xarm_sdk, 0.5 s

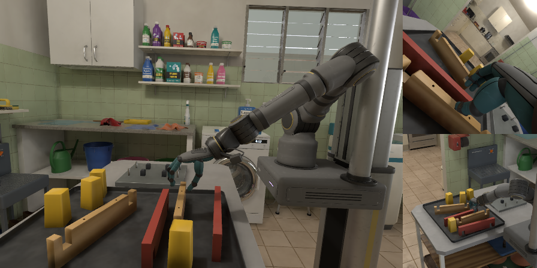R 451 238 107, 28 1 -96, 96 3 28, 33, tips 13 16 104, 18 62 105, 3 63 105. Base. Camera 397 785 325, 1 -99 -15, -100 -2 4
arm.set_servo_cartesian([451.1, 238.1, 107.0, 163.5, 0.2, 91.9])
arm.set_gripper_position(353)
arm.move_thumb(12.7, 16.4, 104.3)
arm.move_index(17.6, 62.5, 105.2)
arm.move_middle(3.4, 62.5, 105.4)
base.move(0.0, 0.0, 0.0)

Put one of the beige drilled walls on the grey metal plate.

arm.set_servo_cartesian([451.7, 236.0, 96.7, 163.1, -0.2, 92.1])
arm.set_gripper_position(358)
arm.move_thumb(12.8, 16.7, 104.4)
arm.move_index(17.6, 61.8, 105.3)
arm.move_middle(3.5, 62.6, 105.1)
base.move(0.1, 0.2, 0.0)
